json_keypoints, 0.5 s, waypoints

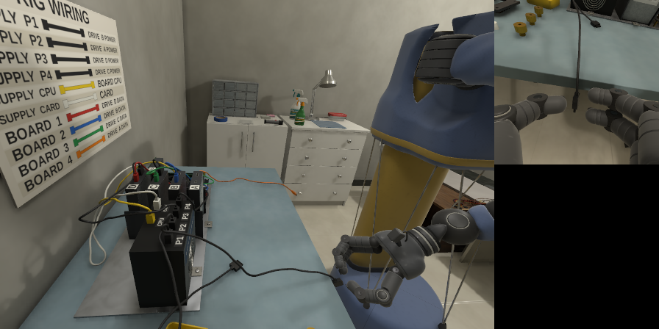R 439 -619 791, 1 -81 -58, -99 -8 10, 26, tips 0 -25 159, 15 24 160, -15 23 160. Base. Camera 787 -902 1231, -91 9 -41, 7 100 7
{"arm": {"points": [437.2, -521.3, 861.1, 461.2, -617.0, 789.1, 415.9, -620.9, 793.6], "thumb": [0.0, -24.7, 158.9], "index": [15.2, 23.8, 159.8], "middle": [-15.2, 23.4, 159.8]}, "base": [0.0, 0.0, 0.000]}

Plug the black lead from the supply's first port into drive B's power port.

{"arm": {"points": [437.2, -540.2, 849.9, 461.0, -636.0, 777.9, 415.5, -639.8, 782.4], "thumb": [0.0, -25.1, 158.1], "index": [15.2, 23.6, 160.1], "middle": [-15.2, 23.8, 159.8]}}
